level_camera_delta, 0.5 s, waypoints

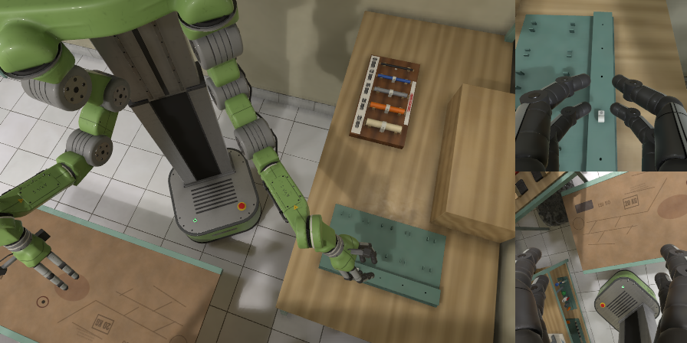R -649 956 146, 6 95 -29, -83 21 51, 126, tips 18 -74 147, 18 74 147, -18 74 147, -18 -74 147. L 236 995 146, 66 72 -23, -33 0 -94, 23, tips 18 19 147, 18 -20 147, -18 -19 147, -18 19 146. Base. Camera 1094, -6 91 41, 100 7 0

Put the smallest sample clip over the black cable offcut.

R500501499t500500500i500500500m500500500r500500500 L499554500t500501500i500499500m500500500r500500500 B500500500
